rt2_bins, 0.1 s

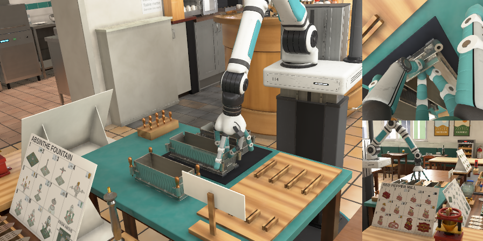R 566 -31 915, 4 -12 -99, -11 -99 11, 0, tips 0 -7 146, 98 -32 141, 5 6 148, -6 6 147, -90 -29 145. Base. Camera 1520 599 1497, -70 -61 -37, -62 78 -9

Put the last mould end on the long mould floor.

0 128 128 128 128 128 128 255 128 127 128 128 128 128 128 127 127 129 128 128 128 128 128 128 128 128
